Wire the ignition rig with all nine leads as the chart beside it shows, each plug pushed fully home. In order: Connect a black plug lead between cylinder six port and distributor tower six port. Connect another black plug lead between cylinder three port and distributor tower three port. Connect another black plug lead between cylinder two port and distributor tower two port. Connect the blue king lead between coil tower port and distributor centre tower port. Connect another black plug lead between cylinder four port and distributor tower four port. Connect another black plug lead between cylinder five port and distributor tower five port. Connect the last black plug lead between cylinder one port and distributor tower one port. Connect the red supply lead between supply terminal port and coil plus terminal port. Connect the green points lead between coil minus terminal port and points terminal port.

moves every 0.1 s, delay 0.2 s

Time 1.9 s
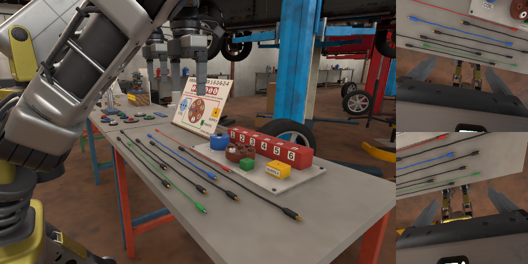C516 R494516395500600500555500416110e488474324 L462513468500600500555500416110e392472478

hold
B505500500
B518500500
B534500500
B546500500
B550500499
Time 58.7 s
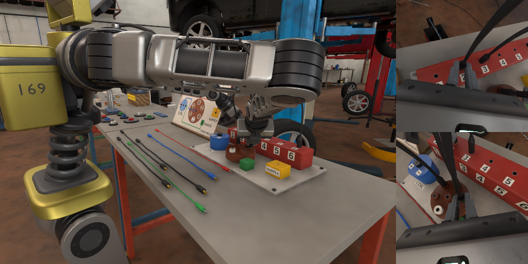C516 R548568444510570571599499487014e536502339 L555564486572570504505501400014e445512487

R500522498 L498523499
R499518498 L498518499
R499511499e501498503 L499510499
R500503500e501495502 L500503499
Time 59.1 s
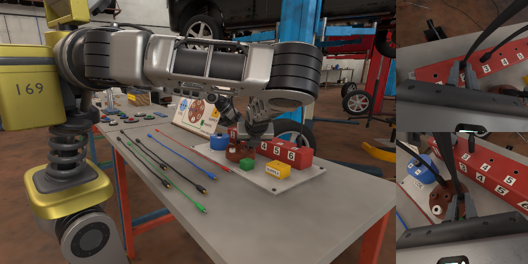C516 R548569445510568573599499487014e536504339 L555565486573568504505501400014e445514487

R499501500e501495502 L500501499
hold
hold
hold
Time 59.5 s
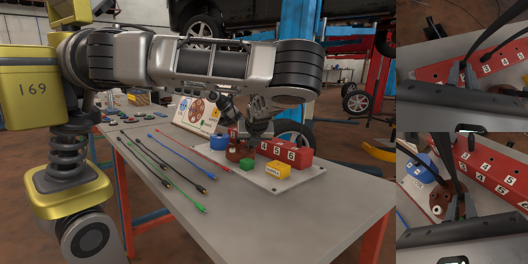C516 R548569445509570570599500487014e536502340 L555565486571570504505500400014e445513487

R499501499500500500510 L499501499500501501510
hold
hold
hold
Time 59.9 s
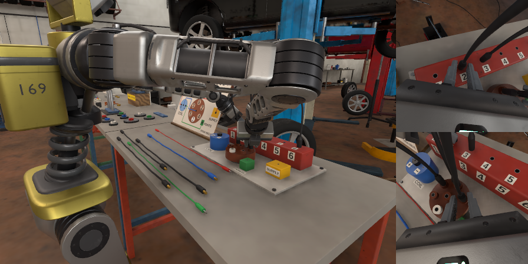C516 R548569445509570570599500487024e536502340 L555565486571570504505501400022e446513487

R500499498 L498498501
R500497494 L495497500
R498494487498499500500 L484494501501501502500
R495490477494498499500 L469490502502502505500e478485526
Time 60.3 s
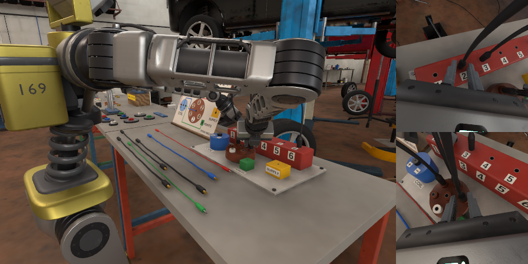C516 R548569444509570570599500487024e536502339 L555565486571571503504500400024e445513487

R490491474488496497500 L455492507505505510500e472479530
R484497479482494496500 L445499513509509517500
R481504486477492495500 L441506518511512522500
R481507490476491495500 L440509521511512523500
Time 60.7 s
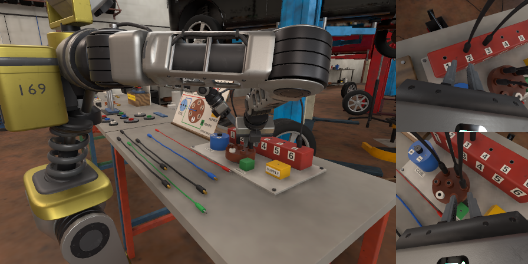C516 R545566436509576564599497490024e535499333 L543562487565576504500505400024e437507497

R480507490476492495500 L440509522511512523500e478483514
R480506489476492494500e505486536 L439508522511512523500e481484511
R480505489476492494500 L439508522511512523500e481486510
R481504489477492494500 L438508523511512523500
